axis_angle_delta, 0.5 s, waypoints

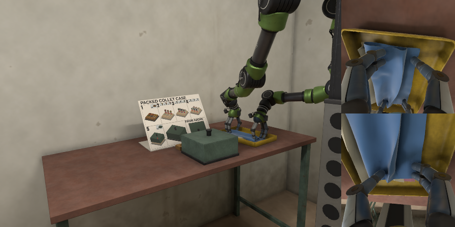R 377 -47 27, 1 9 -100, 5 -99 -9, 57, tips 0 -38 145, 12 36 147, -12 36 147. L 571 -40 27, 0 10 -99, 2 -99 -10, 53, tips 0 36 146, 12 -34 147, -12 -34 147. Base. Camera -560 1106 474, 84 -50 -20, -52 -85 -4

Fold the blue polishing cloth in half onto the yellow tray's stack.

right position: 0.0 0.7 0.0; gripper: 7.0; thumb: 0.0 -0.6 0.0; index: 0.0 0.7 0.0; middle: 0.0 0.7 0.0
left position: 0.0 0.7 0.0; rotation: 0.86 0.49 -0.10 0.1; gripper: 6.9; thumb: 0.0 1.0 0.0; index: 0.0 -0.7 0.0; middle: 0.0 -0.7 0.0
base: 0.0 0.0 0.0
